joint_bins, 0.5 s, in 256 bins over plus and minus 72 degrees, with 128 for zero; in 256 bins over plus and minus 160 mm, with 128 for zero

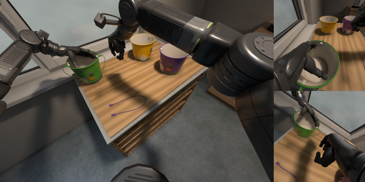R joints 119 -6 -84 52 95 -63 16, 628 180 192, -11 10 -99, 70 71 -1, 10, tips 18 29 107, 18 65 108, 7 43 74, -10 40 66, -22 39 59. L joints 97 57 -66 57 118 -72 -10, 649 376 127, -17 -55 -82, -96 28 0, 96, tips 12 14 120, 20 -121 114, 5 -119 116, -12 -122 111, -28 -116 93. Torso joints 105. Base. Head 9 34. Camera 231 16 459, 61 12 -78, 14 -99 -4

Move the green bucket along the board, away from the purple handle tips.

128 128 128 127 128 128 128 27 128 128 128 128 128 128 128 128 128 128 128 128 128 128 128 127 126 129 124 128 128 125 255 128 128 128 128 128 128 128 128 128 128 128 128 128 128 128 128 128 128 128 128 128
